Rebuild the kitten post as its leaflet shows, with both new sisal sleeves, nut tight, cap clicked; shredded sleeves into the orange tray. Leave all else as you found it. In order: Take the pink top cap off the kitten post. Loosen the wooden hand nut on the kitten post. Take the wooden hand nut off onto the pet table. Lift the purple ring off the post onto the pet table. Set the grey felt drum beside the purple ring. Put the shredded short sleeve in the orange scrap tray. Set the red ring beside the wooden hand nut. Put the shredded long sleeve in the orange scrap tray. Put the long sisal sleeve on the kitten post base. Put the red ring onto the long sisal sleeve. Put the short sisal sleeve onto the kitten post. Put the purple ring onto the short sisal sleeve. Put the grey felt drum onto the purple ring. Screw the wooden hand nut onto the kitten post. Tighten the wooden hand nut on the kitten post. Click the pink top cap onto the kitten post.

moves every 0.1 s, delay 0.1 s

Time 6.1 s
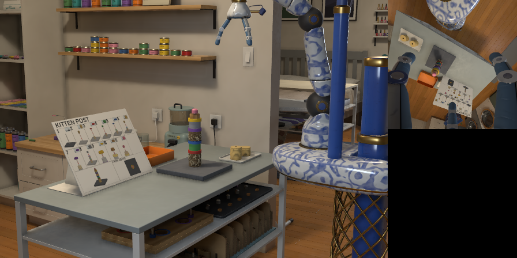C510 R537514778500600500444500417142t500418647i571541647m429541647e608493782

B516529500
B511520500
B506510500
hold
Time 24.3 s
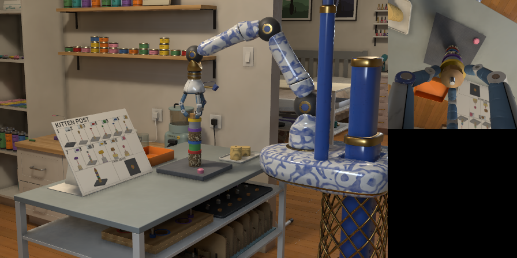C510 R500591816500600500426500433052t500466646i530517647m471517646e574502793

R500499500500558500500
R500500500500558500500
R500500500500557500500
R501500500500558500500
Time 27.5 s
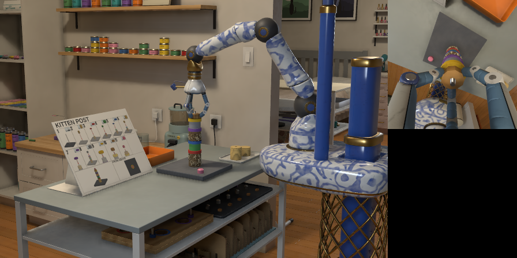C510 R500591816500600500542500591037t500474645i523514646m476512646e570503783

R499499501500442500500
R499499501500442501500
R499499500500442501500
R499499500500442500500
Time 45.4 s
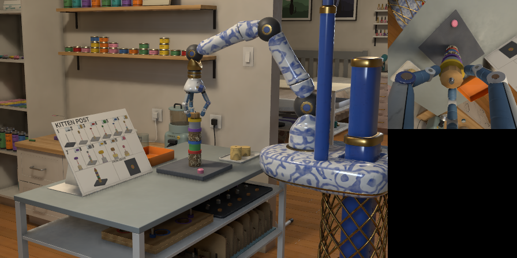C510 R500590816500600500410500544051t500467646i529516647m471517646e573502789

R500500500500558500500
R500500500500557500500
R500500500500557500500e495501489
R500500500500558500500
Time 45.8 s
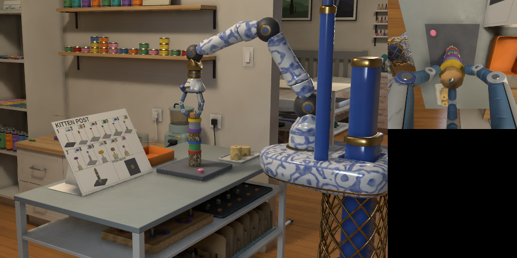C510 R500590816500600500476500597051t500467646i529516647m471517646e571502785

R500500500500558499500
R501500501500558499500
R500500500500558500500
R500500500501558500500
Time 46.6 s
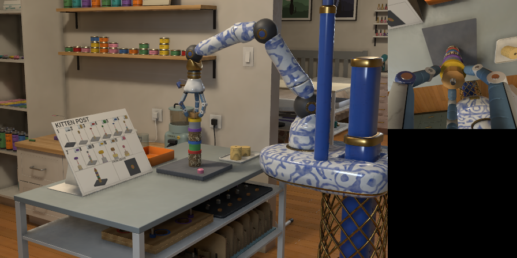C510 R500590816500600500598500518051t500467646i529516647m471517646e568504778

R500500500
hold
R500499500500500500500
hold
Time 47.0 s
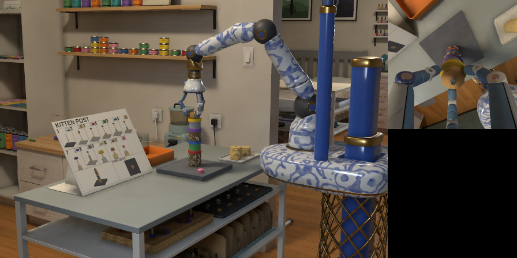C510 R500590816499600500599501488051t500467646i529516647m471517646e568504777

hold
R501500500500499500500t500502500i497499500m502499500
R501500500500498500500t500508500i492496500m507496500
R500500500500497500500t500501500i498499500m502499500
R500500500500493500500t500505499i494496498m507496498
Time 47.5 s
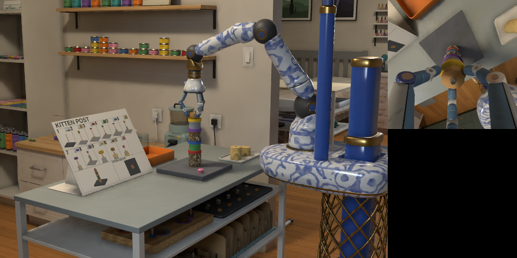C510 R500590816499600500599501490043t500471646i525515647m474515647e568504777

R500500500500474500500t500503500i500499500m503499500
R500499500500454500500m504498500
R499499500500444500500t500499501i500499500m499501501
R500499500500442501500t500502499i493496498m506497498
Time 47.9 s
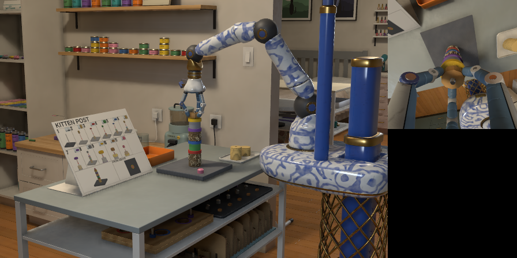C510 R500590816500600500596500527040t500473646i525515647m475514647e569504779

R500499501500442501500t500507497i488493495m511495495
R500500500500442500500t500510496i485491494m515492494
R500500500500442500500i487491494
R500499500500442500500i488491495m514494495
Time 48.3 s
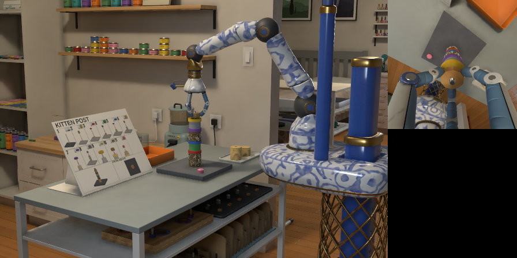C510 R500590816500600500541500591038t500474646i523515646m476513646e571503783

R500499500500442500500
R500499500499443500500
R500499500499442500500i489491495
R499499500500442500500
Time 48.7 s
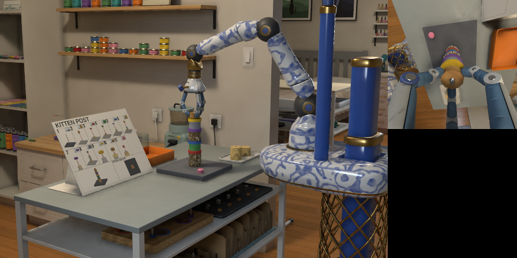C510 R500590816500600500457500590037t500473646i523514646m476512646e572502786

R499499500500442501500
R500499500500442501500
R500499500500442500500
R499499500500442500500
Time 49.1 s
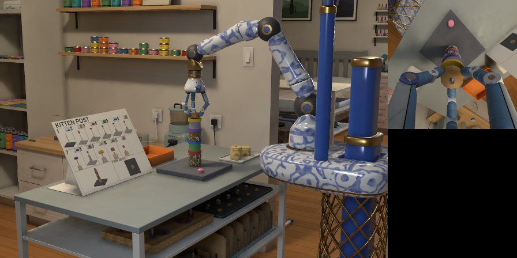C510 R500590816499600500401499515037t500473646i523513646m477512646e574502791

R499499500500442500500
R500499500500442500500m512495495
R500499499500442500500
R500499500500442500500
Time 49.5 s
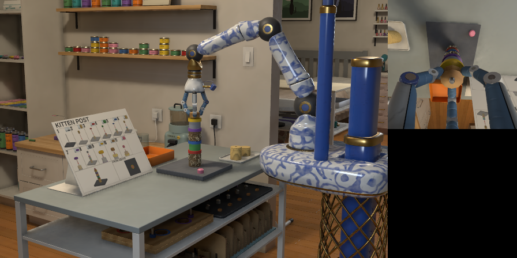C510 R500590816500600500425500434037t500473646i524513646m477512646e575502794

R500499500500442500500
R500498500500443500500
R500498500500442500500e502500504
R500498500500442500500m510494495
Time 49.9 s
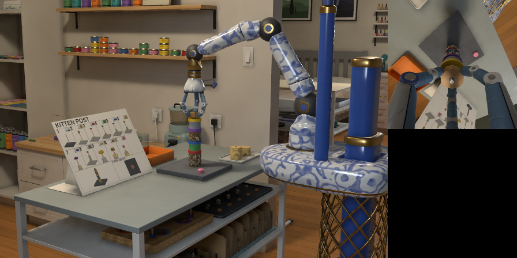C510 R500589816500600500502500400037t500473646i524513646m478513646e576502797

R500498500500442500500
R500498500500446500500
R500499500500467501500
R500500500500488501500
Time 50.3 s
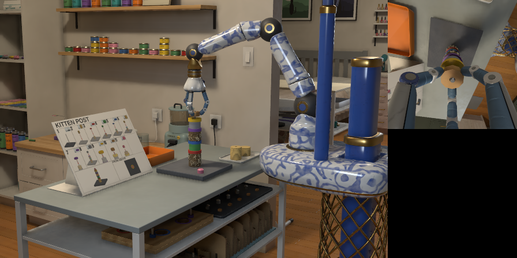C510 R500589816500600500574500432037t500473646i524513646m477513646e577502799

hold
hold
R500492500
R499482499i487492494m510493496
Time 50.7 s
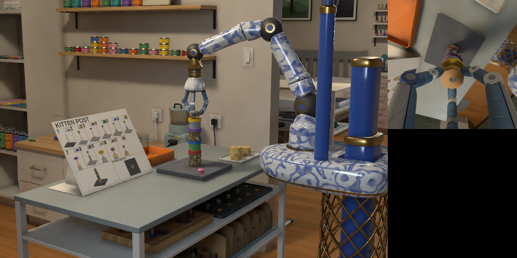C510 R500589816499600500577500436037t500473646i524513646m477512646e577502799

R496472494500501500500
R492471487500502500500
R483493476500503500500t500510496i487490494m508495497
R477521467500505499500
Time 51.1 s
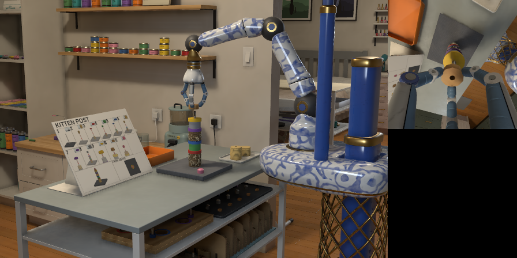C510 R498579813499600500576501435037t500473646i523514646m478511645e578501798

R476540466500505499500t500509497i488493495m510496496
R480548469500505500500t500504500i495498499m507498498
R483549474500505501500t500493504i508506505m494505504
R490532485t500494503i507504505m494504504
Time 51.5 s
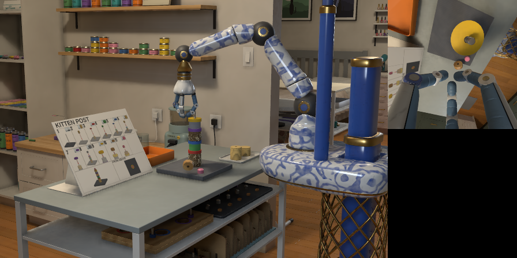C510 R489593799501600500571500430011t500483642i510506641m489506641e567507796

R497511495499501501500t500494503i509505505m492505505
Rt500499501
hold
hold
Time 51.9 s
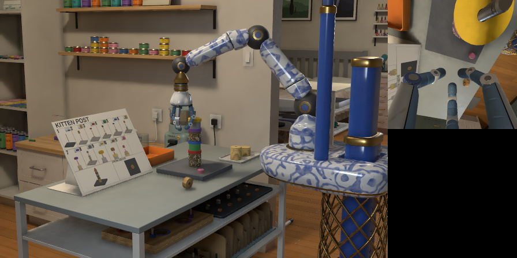C510 R486601795500600500569500428028t500477646i519511646m481511647e563510796

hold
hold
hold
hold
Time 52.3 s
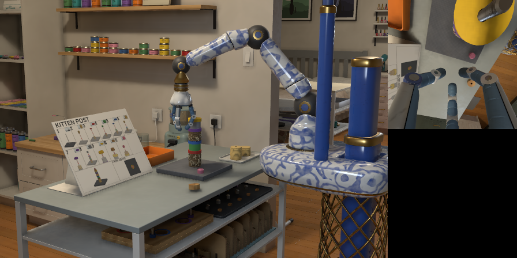C510 R486601795500600500569500428028t500477646i519511647m481511647e563510796

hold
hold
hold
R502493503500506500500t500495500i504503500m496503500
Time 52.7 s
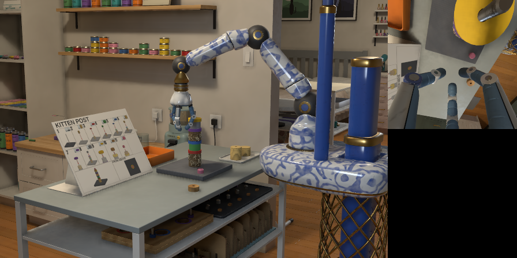C510 R486601795500600500569500428028t500477646i519511647m481511647e563510796

R505485507500513500500t500490500i509505500m491505500
R509478513500521500500t500485500i513508500m486508500
R513474518500527499500t500483500i515509500m484509500
R515473523500530499500
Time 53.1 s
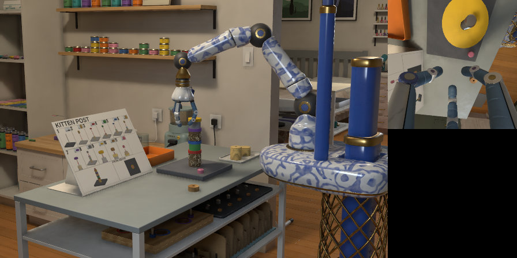C510 R489594799500600500550500413051t500466646i529516647m471517647e568506795

R517475525500531500500
R518478527500530500500t500498500
R517482526500528499500
R514487521500522499500
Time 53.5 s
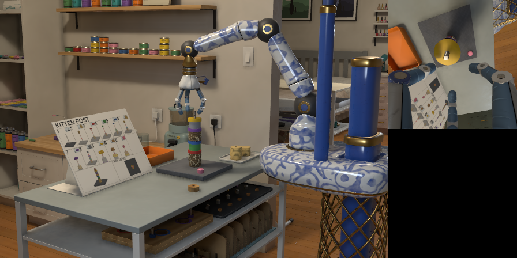C510 R496584810499600500507500400071t500456646i537522647m462522647e575502795

R510491515500515499500
R506495508500508499500
hold
hold
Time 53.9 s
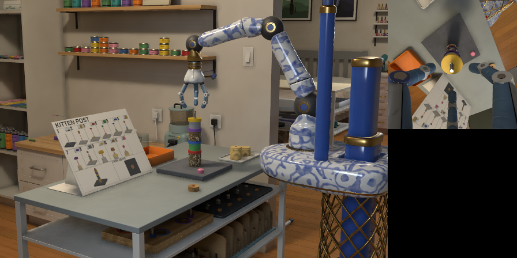C510 R500580816500600499487499401071t500456646i537522647m462522647e577501795

hold
R500510500t500501500i498499500m502499500
R500521500t500505500i493496499m507496499
R499529501t500501500i498499500m502499500
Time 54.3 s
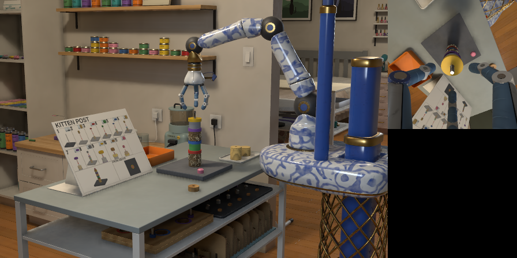C510 R500583816500600500487500401070t500457646i537521647m463522647e577501795

R500533501t500506499i493496498m507496498
R500534500t500499500i502501500m498501500
R500533500
R500529500i504502501
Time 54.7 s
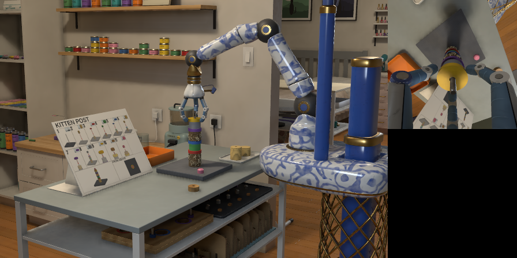C510 R500600816501600500487500401063t500460646i533519646m466520646e572504798

R500522500
R500512500
hold
hold
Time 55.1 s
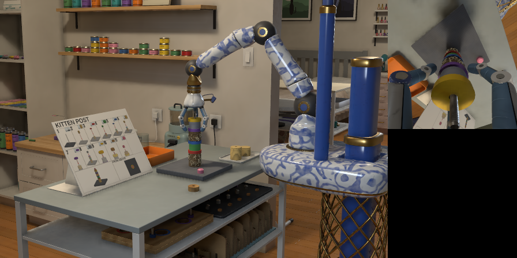C510 R500606816501600500487500401066t500459646i535520646m465521646e570506799

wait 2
R500500500t500502500i498499500m502499500
R500500500500501501500t500508500i493496500m507496500
R500500500500502501500t500512500i490494500m510494500
R500500500500502500500t500512500i490494500m510494500
R500501500500502500500t500512500i501501500m510494500
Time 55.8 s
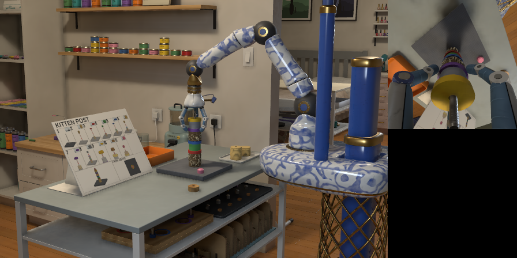C510 R500606816500600500485500401052t500467647i530518647m471517647e570506798

R500501500500502500500t500503499i495497498m503498499
R500501500500502500500t500507497i488493495m509494496
R500500499500502500500t500511495i480488493m515489493
R500493499t500513495i481489493m516489493
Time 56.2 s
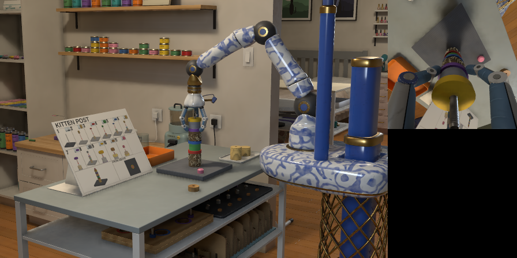C510 R500606816500600500483500402051t500468647i530518647m472517647e570506798

R500484500m515490494
R500473500i483490494
R500465500
R501459500i484489494
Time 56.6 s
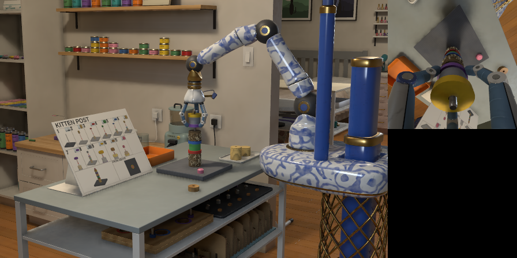C510 R500597816499600500481500402049t500468647i529517646m472516646e574503796

R500457502
R498463511
R496474521500499499500
R494497530
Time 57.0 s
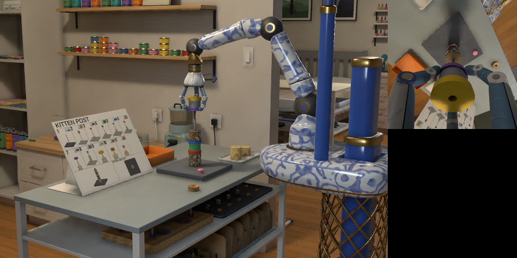C510 R499581819499600500482500402049t500468647i529517646m472516646e576502797

R492520533
R493536529
R495543522500501501500
R497546518501502501500
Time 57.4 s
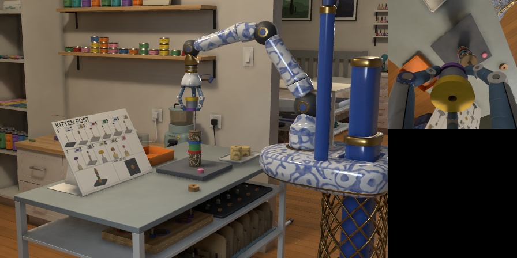C510 R496590831500600500482500402049t500468647i529517646m472516646e569508804

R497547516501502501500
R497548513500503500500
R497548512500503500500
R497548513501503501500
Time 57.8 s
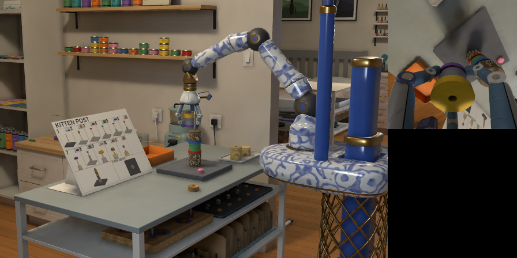C510 R495611838501600499479500402049t500468647i529517646m472516646e562516810

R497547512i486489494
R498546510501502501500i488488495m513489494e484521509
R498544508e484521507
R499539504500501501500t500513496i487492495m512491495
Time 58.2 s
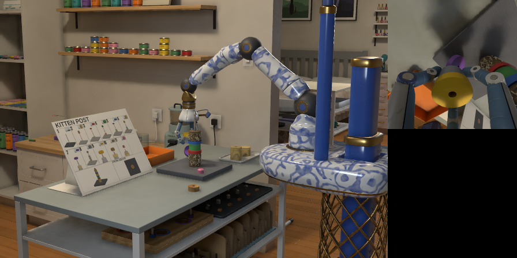C510 R494631843500600500476500403041t500469646i524514645m477515645e555525815

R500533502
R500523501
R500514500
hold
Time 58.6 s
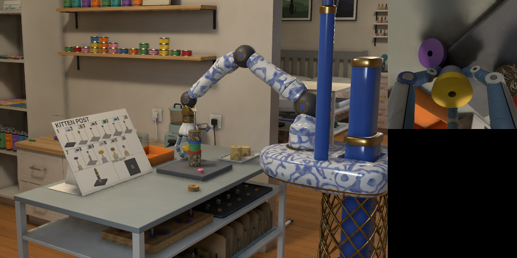C510 R494644844500600500475500403041t500470646i523515645m477515645e552531817

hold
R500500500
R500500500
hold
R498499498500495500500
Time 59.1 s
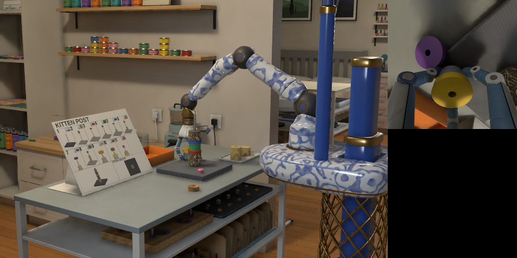C510 R494645844499600500475500403041t500470646i523515645m477515645e552531817

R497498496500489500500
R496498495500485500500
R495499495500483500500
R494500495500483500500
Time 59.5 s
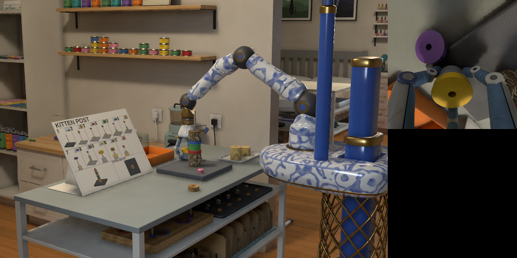C510 R492644842500600500492500400041t500470646i523515645m477515645e552532817

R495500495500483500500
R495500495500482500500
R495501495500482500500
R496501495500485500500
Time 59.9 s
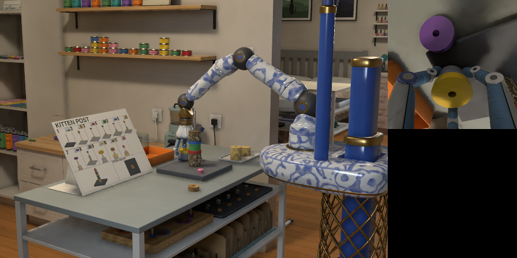C510 R490644840500600500516500401041t500470646i523515645m477515645e552533818

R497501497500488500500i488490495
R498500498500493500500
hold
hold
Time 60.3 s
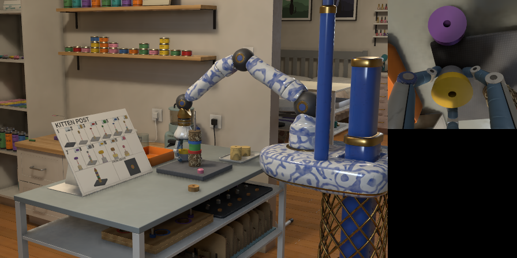C510 R489645839500600500533500406041t500470646i523515645m477515645e551534819

hold
R500500500500501500500t500507498i494495498m506496498
R500500500500502500500t500501500i499500500m501500500
R500500500500502500500t500499500i501500500m499500500
R500500500500502500500t500498500i501501500m498500500
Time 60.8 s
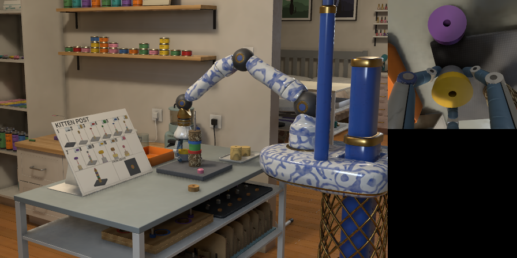C510 R489645839500600500532500405042t500469646i524515646m477516645e551534819

R500501500500502500500t500497500i502500500m498500500
R500500500500502500500t500497500i502501500m498501500
R501500500500502500500t500490500i510505500m491505500
R500499500500502500500t500487500i512506500m488506500
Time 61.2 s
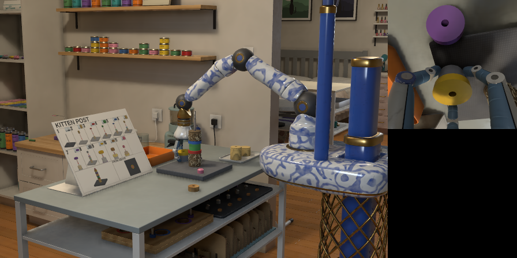C510 R489645839500600501529501404048t500466646i526516646m474517646e551533818

R500490500i512506501m490505501
R501478500t500496500i506503501m494502501
R505467500500501500500t500501501i502501501
R511461501500502501500
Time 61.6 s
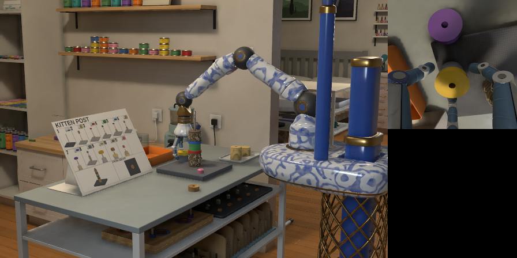C510 R489638839500600501527501404072t500455646i538522647m463522646e554528817

R528467501500505504500t500501500
R546477502500507507500
R554482502499509508500
R554484500499510508500
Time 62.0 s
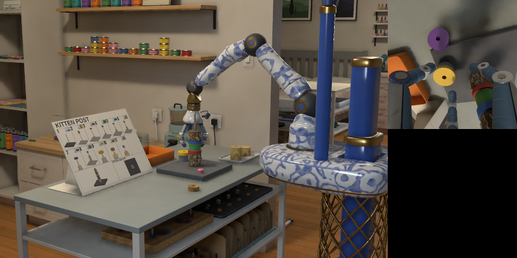C510 R500627839493600501521503402071t500456647i538522647m463522647e566516815

R549483493500512509500
R542480484500513510500
R527479472499514510500
R511480462499514510500
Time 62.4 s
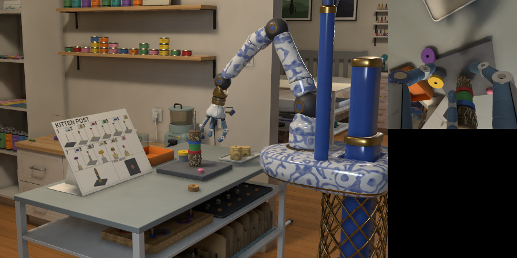C510 R522617835477597505500505400071t500456646i538522647m463522647e590498803

R496482455500514510500
R487483451500513510500
R482484452499512509500
R480486456499511507500
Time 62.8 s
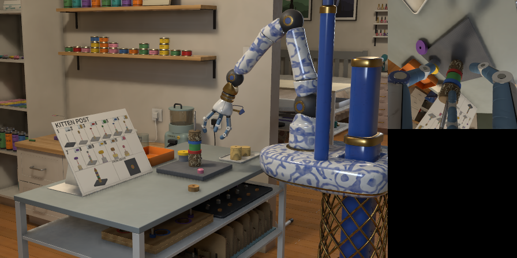C510 R520609815464593511478503402071t500456646i538522647m463521647e597493787

R483490466499508506500
R488493476499505505500
R494497488499503502500
hold
